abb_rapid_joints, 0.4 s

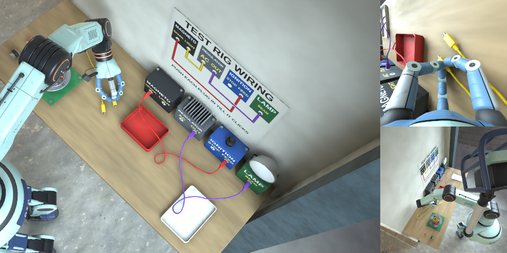R joints -59 60 72 142 -81 152, 347 367 16, 22 -67 -71, -21 68 -70, 4, tips 0 -6 140, 12 2 142, -11 3 142. Torso joints 287. Base. Camera 361 -276 1476, 16 34 -92, 99 -4 16
MoveAbsJ [-58.9,59.9,72.4,142.0,-81.3,151.6], vmax, fine, tool0;
g_MoveTo 3.7;
Set_thumb [0.0,-6.3,139.7];
Set_index [11.6,2.3,142.4];
Set_middle [-11.1,2.5,142.1];
Set_torso [287.1];
Set_base [0.0,0.0,0.0];

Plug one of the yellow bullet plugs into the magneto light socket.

MoveAbsJ [-59.0,56.5,75.1,142.1,-80.4,149.5], vmax, fine, tool0;
g_MoveTo 14.5;
Set_thumb [0.0,7.2,130.6];
Set_index [-16.8,-9.4,120.5];
Set_middle [16.4,-9.2,120.6];
